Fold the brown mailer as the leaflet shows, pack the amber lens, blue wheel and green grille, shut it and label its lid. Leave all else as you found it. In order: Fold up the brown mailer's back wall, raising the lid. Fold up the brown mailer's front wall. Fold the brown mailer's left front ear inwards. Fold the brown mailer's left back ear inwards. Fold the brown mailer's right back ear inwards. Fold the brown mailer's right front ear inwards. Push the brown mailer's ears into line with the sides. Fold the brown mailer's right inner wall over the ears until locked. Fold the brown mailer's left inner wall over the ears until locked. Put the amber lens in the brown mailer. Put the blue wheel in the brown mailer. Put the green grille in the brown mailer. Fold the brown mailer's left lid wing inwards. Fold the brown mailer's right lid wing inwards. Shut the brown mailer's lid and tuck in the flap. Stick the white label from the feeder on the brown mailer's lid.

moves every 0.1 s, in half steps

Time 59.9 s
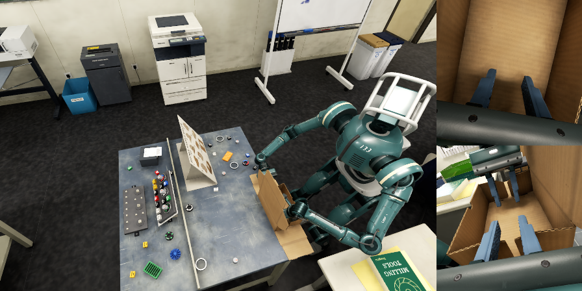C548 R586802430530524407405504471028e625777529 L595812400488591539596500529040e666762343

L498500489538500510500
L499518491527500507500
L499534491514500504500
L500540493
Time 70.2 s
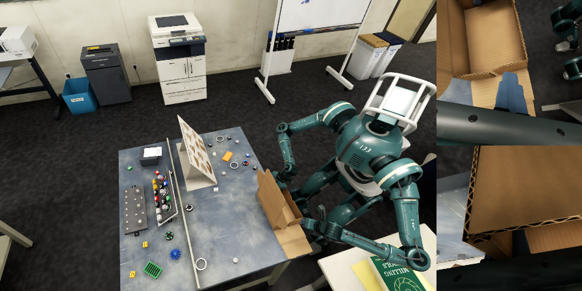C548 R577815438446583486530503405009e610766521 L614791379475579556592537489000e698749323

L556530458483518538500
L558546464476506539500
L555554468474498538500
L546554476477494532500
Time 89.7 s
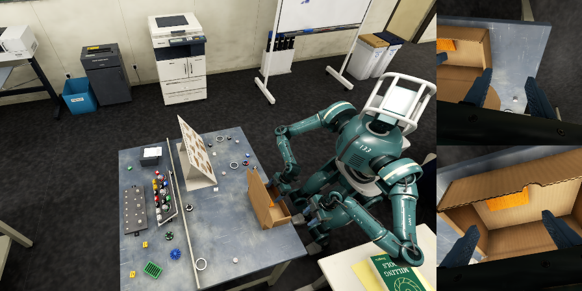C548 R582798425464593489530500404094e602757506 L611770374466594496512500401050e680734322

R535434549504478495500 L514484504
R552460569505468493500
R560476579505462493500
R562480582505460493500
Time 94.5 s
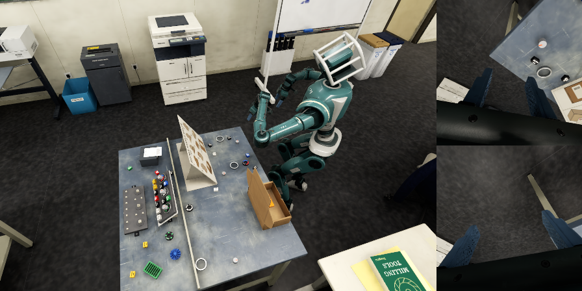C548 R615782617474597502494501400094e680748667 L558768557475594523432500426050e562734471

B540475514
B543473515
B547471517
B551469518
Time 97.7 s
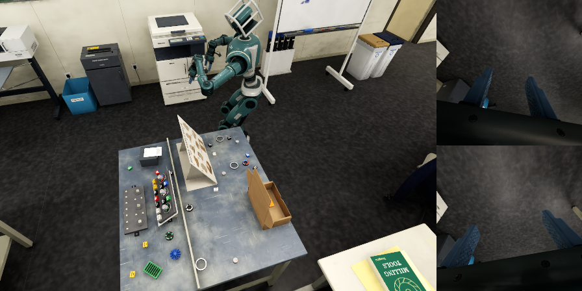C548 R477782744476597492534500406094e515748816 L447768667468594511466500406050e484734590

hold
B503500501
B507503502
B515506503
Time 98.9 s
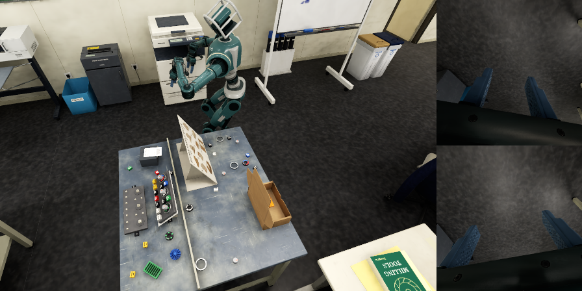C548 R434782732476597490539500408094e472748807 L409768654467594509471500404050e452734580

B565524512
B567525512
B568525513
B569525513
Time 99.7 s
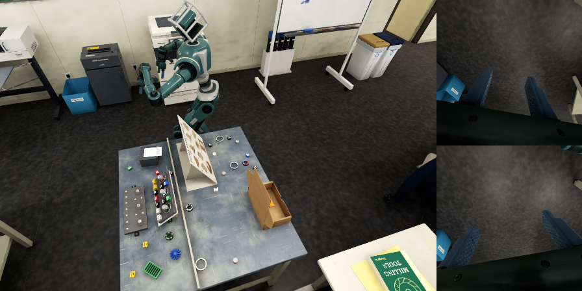C548 R372782710477597489545500411094e405748788 L353768630467594507478500402050e402734559

B561523511
B558521511
B553519510
B548518509
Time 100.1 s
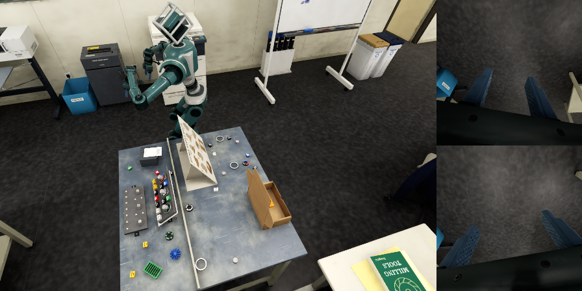C548 R347782699477597488548500412094e376748778 L330768618467594506482500402050e380734549

B543516508
B537513507
B530511506
B523508504
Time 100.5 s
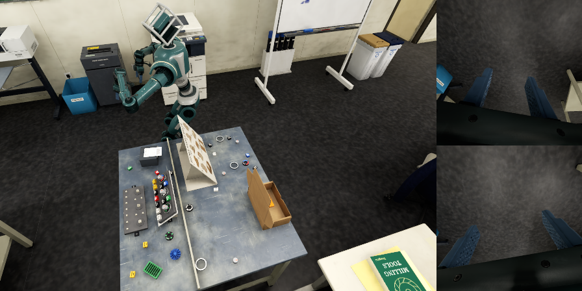C548 R331782692478597488550500413094e358748771 L316768611466594505483500401050e367734542

B515506503
B508503501
B504500503
B507497509
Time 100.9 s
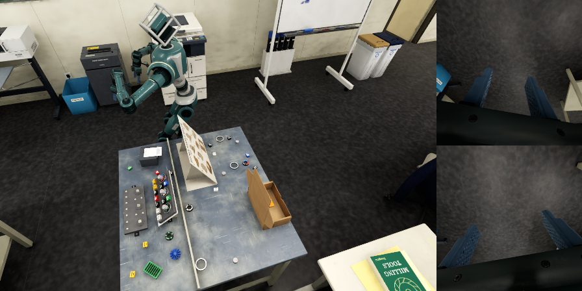C548 R328782690478597487551500414094e353748769 L313768609466594505484500401050e363734540

B514495519
B523494530
B531492540
B538490550
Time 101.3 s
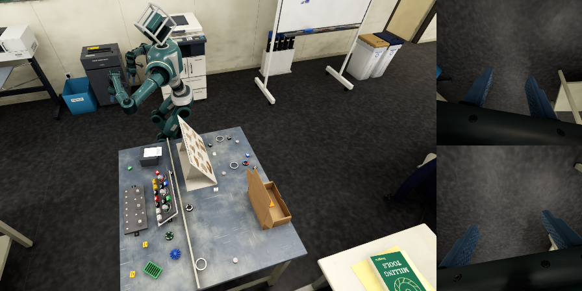C548 R315782684479597485559501419094e336748766 L308768602466594502494500400050e364734539

B544488558
B550487565
B554486570
B558485575
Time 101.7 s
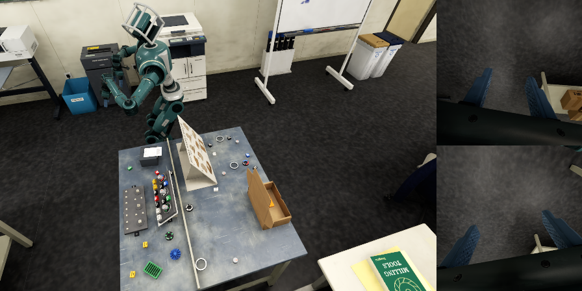C548 R291782668482597481573500432094e297748753 L300768587466594495513500401050e367734536

B560485579
B563485582
B563485583
B563485583
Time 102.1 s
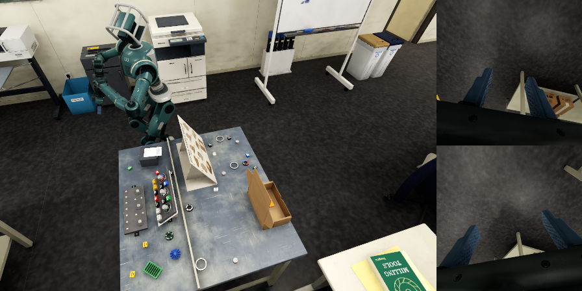C548 R266782643487597478587500452094e252748727 L295768565468594487537500407050e372734532

B561485580
B558485576
B555486572
B551487567
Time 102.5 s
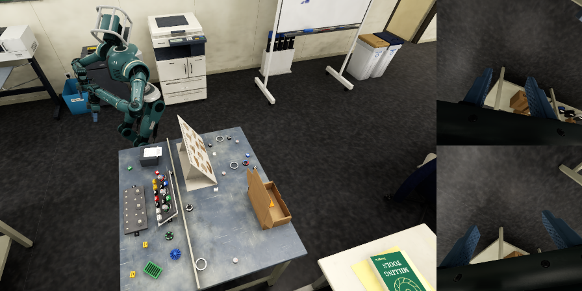C548 R249782615493597476596500472094e216748692 L294768546472594481556500417050e377734530

B545488560
B539490552
B532491542
B525493533
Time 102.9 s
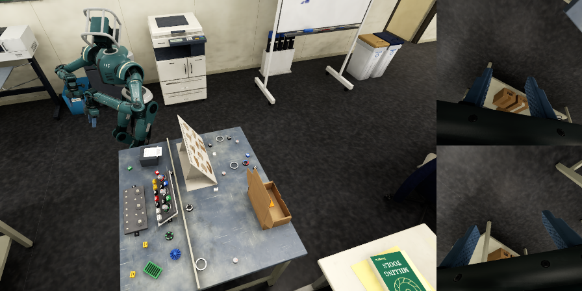C548 R242782594496597475599500486094e197748664 L296768532475594477568500426050e381734529

B516495522
B508497512
B504498505
B505497507
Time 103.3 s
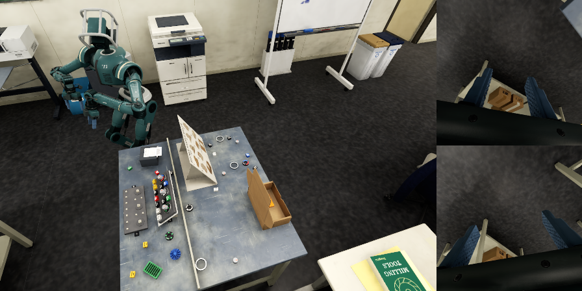C548 R241782590497597474599500490094e192748656 L297768530476594476570500429050e382734529

B510493514
B516489523
B522485530
B527482537
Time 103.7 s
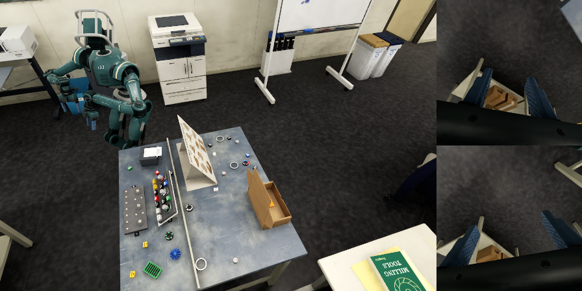C548 R237782581499597474600501497094e185748646 L297768526478594474575500434050e382734531

B532479544
B537476551
B541474557
B545472562
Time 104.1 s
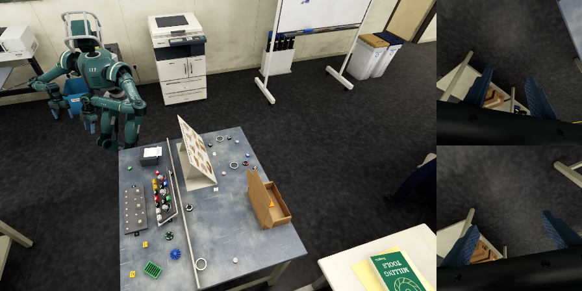C548 R230782562503597474599500512094e169748620 L298768516482594471584500446050e381734535

B548470567
B552468571
B554467574
B556466577
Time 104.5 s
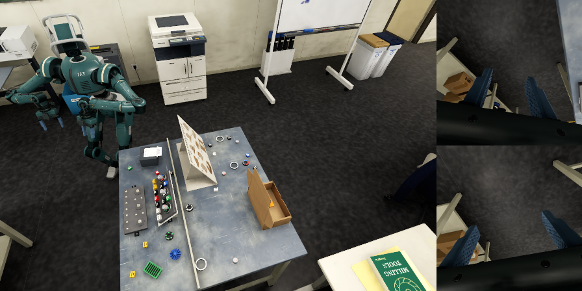C548 R226782534508597476594500533094e155748579 L302768504488594468594500465050e380734539

B558465579
B559465580
B559465581
B558465580
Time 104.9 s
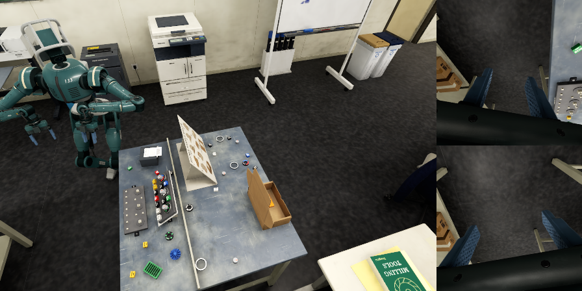C548 R228782503514597478584500554094e149748530 L310768492496594466599500488050e377734544

B558465579
B557465577
B554467574
B551468571
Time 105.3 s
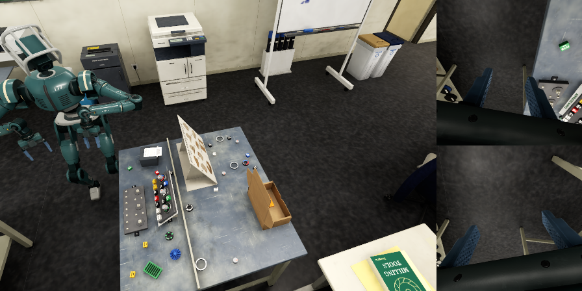C548 R237782475518597482570500572094e153748483 L319768482504594466599500511050e372734548

B549470568
B545472563
B541474557
B537476551
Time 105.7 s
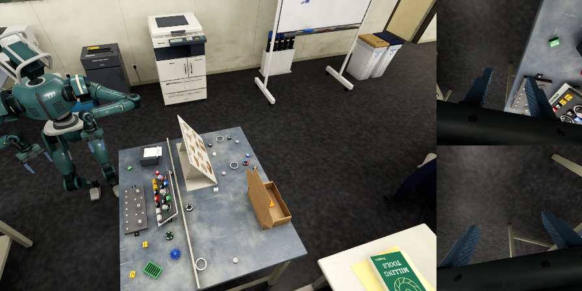C548 R249782454521597485556500583094e166748446 L328768476510594467596500529050e369734551

B532479544
B527482538
B521486531
B516489523
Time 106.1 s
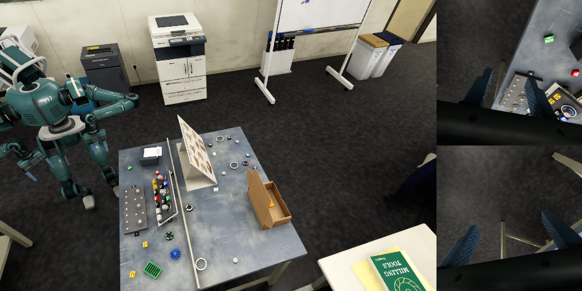C548 R257782443522597488547500588094e177748424 L334768473513594469592500539050e366734552

B511493515
B506496507
B502498503
B503497503
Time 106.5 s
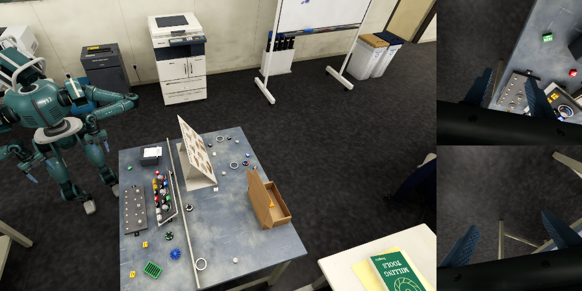C548 R259782441523597488545500589094e180748419 L335768473514594469591500541050e365734552

B508494506
B513491509
B516487512
B520485515
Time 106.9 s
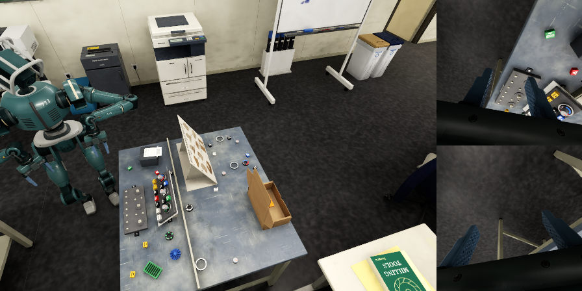C548 R261782435523597489542501591094e182748412 L336768469515594469590500543050e364734550

B524482518
B527480521
B530477523
B533475525
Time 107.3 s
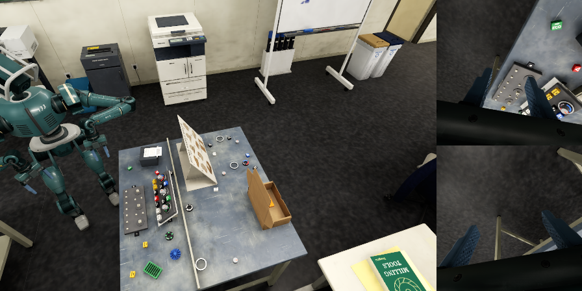C548 R266782422524597490537501593094e189748395 L339768461517594470587500549050e362734543

B537472527
B540470530
B542469532
B544468534
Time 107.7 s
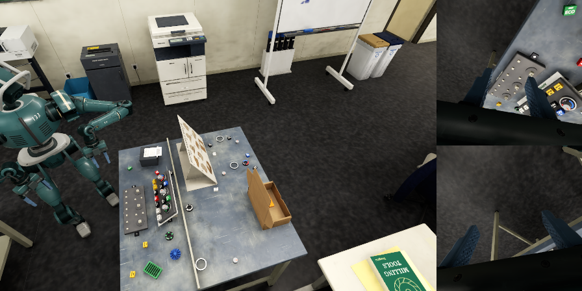C548 R275782404525597492528500596094e200748371 L344768449520594472583500556050e360734534

B546466535
B548465536
B550463538
B552462539
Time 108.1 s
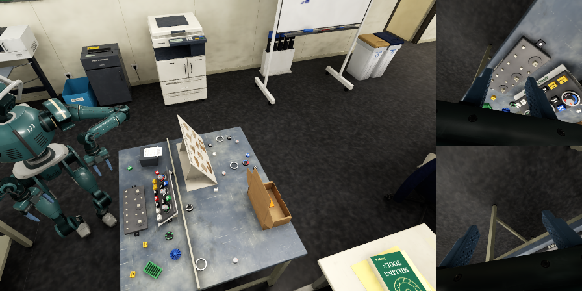C548 R289782384525597495517500598094e217748343 L352768436522594474576500565050e359734522

B552462539
B553462539
B553461540
B553461540
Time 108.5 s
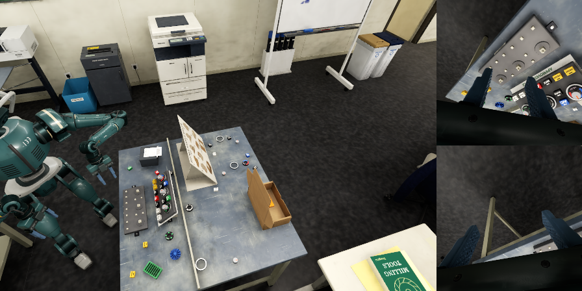C548 R305782363526597498506500600094e238748315 L362768422525594477568500573050e359734509

B553461540
B553462540
B552462539
B551463538
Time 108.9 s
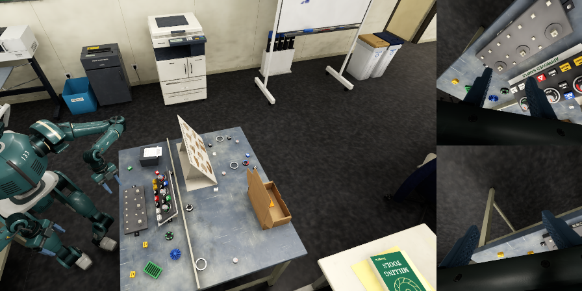C548 R324782345526597501494500600094e263748289 L374768410528594480559500581050e360734496

B549464537
B547466536
B545467534
B543468532
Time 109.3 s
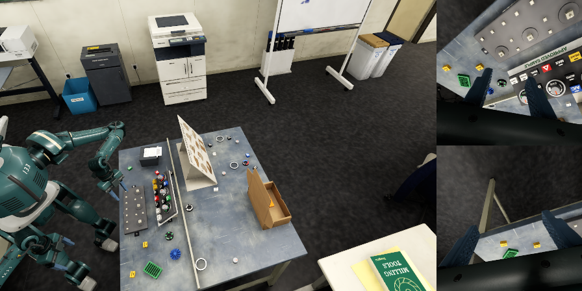C548 R342782331525597504484500599094e289748268 L385768401530594483550500587050e362734485

B541470530
B538472529
B535474527
B531476524
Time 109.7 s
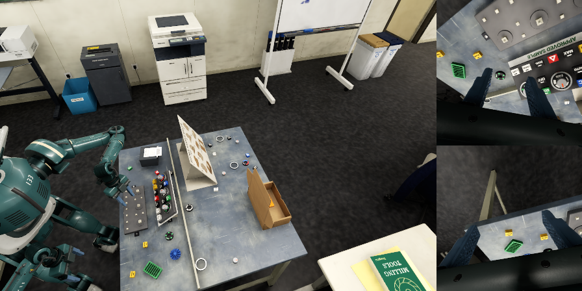C548 R358782321525597506476500597094e310748254 L395768394531594486543500590050e365734475

B528478521
B525481519
B522484517
B518487514
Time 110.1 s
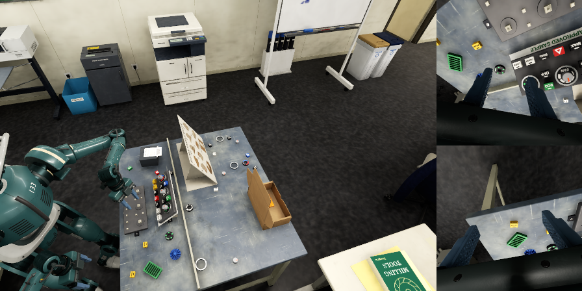C548 R369782315525597507470500595094e326748245 L401768391532594487538500593050e368734469

B513489510
B509492507
B506495505
hold
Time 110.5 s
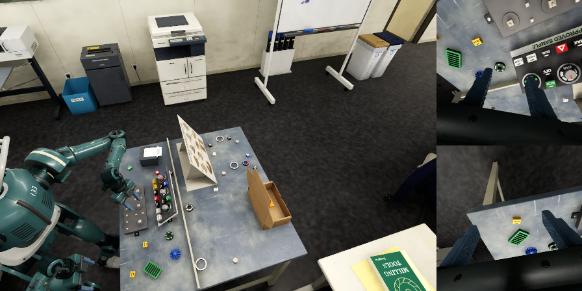C548 R373782313524597508468500595094e332748241 L404768389532594488536500593050e369734467

hold
hold
hold
hold
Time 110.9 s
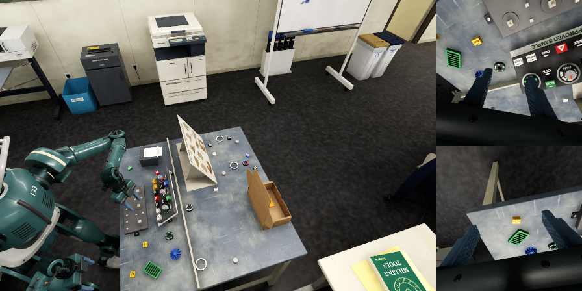C548 R372782313525597508468500595094e332748241 L404768389532594488536500593050e369734467

L516510484499502498528
L532520468498504497500
L549532453497506495500
L559538442496508493500
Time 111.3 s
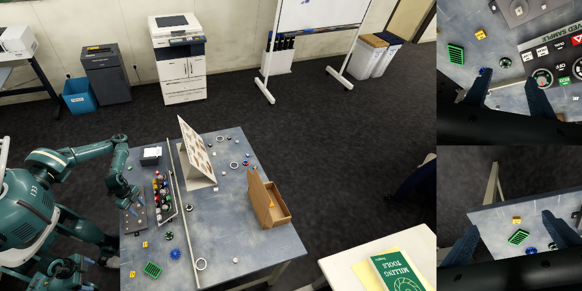C548 R372782313525597508468500595094e332748241 L411773382534593486539500592050e372736462

L565542437496508493500
L568542435496508493500
L568542435496508493500
L567542433497510490500
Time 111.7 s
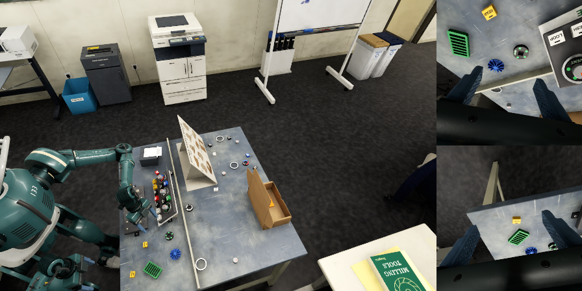C548 R372782313525597508468501595094e332748241 L426782368537591481544501590078e379742450

L566542434497510490500
L568542435495508491500e522512439
L567540436495508491500e519512438
L563536440496508493500e515512438
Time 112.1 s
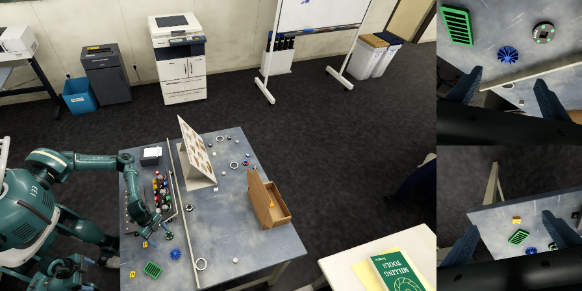C548 R372782313525597508468501595094e332748241 L440790355541588476550500586078e383746437

L548530451497506495500
L536520467497504495500
L518512483
L506504494
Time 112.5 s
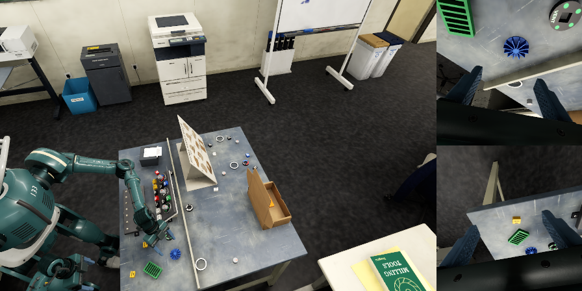C548 R372782313525597508468500595094e332748241 L446794349542587474552500585078e385748428

hold
hold
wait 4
L507522500
L516544500500498500500
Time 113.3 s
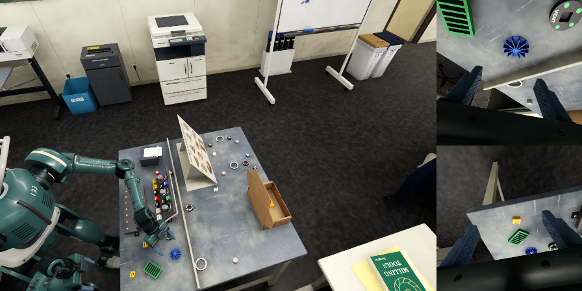C548 R372782313525597508468500595094e332748241 L447795349543587474552500585078e385748428

L520562498500496500500
L523564496
L519562496500496500500
L516552495
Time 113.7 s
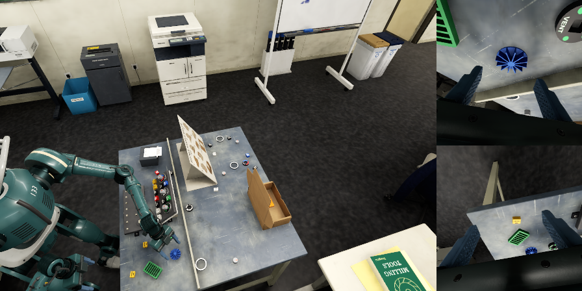C548 R372782313524597508468500595094e332748241 L451808348543587475550500587078e383753422

L511544496
L508534498
L502518496
L502506499
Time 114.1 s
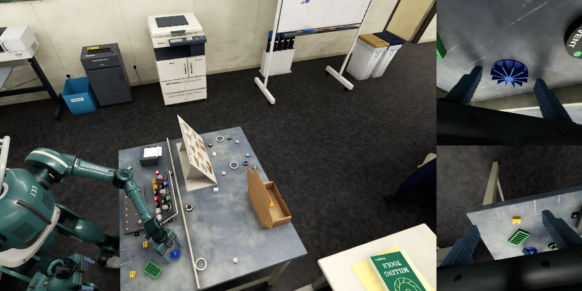C548 R372782313525597508468500595094e332748241 L453816347543587475550500587078e382756419

hold
L500500500500500500470
hold
hold
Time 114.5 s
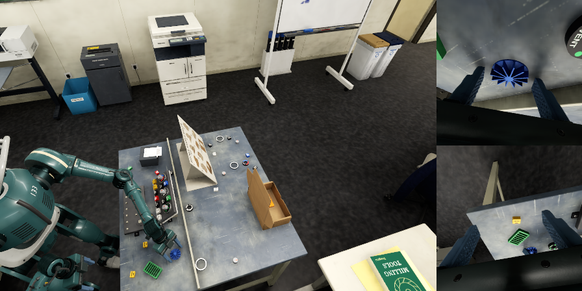C548 R372782313525597508468500595094e332748241 L453816347543587475550500587068e382756419

hold
hold
hold
hold
hold
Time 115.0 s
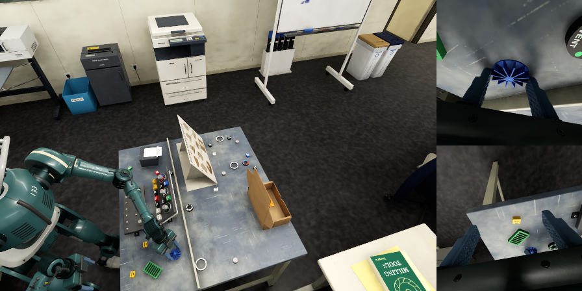C548 R372782313525597508468500595094e332748241 L453816347543587475550500587053e382756419

R524506509500512500480 L498472501
R548512518500524500500 L498440504e512474521
R572518528500534500500 L490412510e516462535
R586520533500542500500 L475404521501498502500e511462547
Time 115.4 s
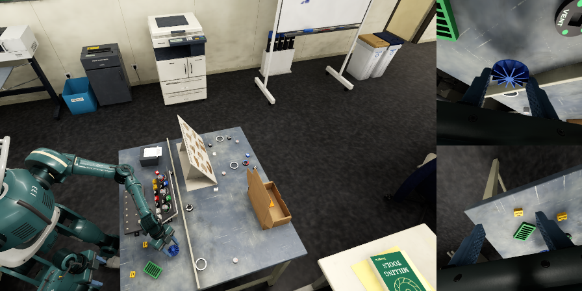C548 R384785317525597503487500599074e339751248 L451802349543587475549500587053e384751423

R594522538502548499500 L455416542503496505500e500470564
R596524537502548499500 L438438564504494507500e491478577
R596524537499548498500 L428456579503492510500e482484584
R596522537499548498500 L424464581504490511500e475484584
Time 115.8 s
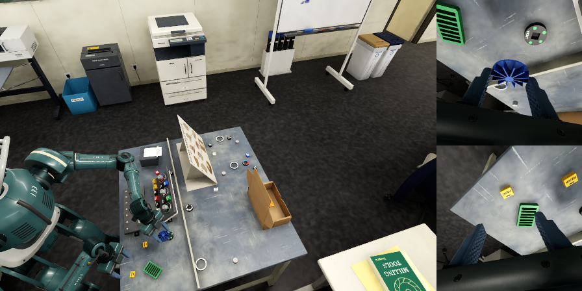C548 R403790325524597494522501598074e351753264 L438790362540589479545500589053e383746438

R596522537501548497500 L423470582504490511500e472482579
R592522535501544497500 L423470582506490510500
R572518528501536497500 L423470582506490510500
R552510521501526497500 L428472579504492511500
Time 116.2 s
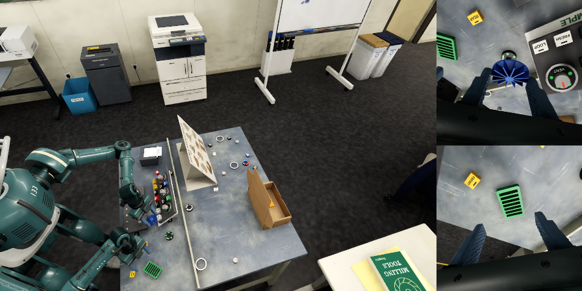C548 R420794332522597487549501587074e360752281 L422783379535592485539500592053e376742455

R528504509502514499500 L440478565503494510500
R511502503 L455484547504494507500
L475492524
hold
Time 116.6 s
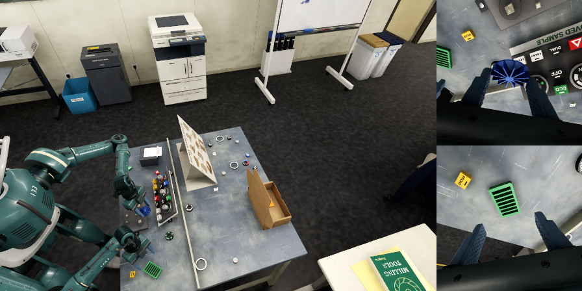C548 R423795333522597487553500585074e361752285 L414780387532594488536500593053e370739464

hold
hold
hold
R503524494500496500500
R508550486500492500500
